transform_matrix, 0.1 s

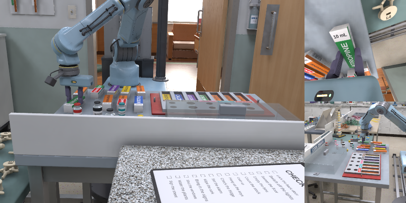R 540 -137 887, 0 0 -100, -16 -99 -1, 30. Base. Camera 1495 142 1189, -95 0 -30, -1 100 3
matrix: 0.988 -0.157 0.004 0.540 -0.157 -0.988 0.005 -0.137 0.003 -0.005 -1.000 0.887; gripper: 0.030
base: 0.000 0.000 0.000

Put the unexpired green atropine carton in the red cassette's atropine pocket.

matrix: 0.987 -0.160 0.003 0.540 -0.160 -0.987 0.002 -0.137 0.003 -0.002 -1.000 0.889; gripper: 0.027
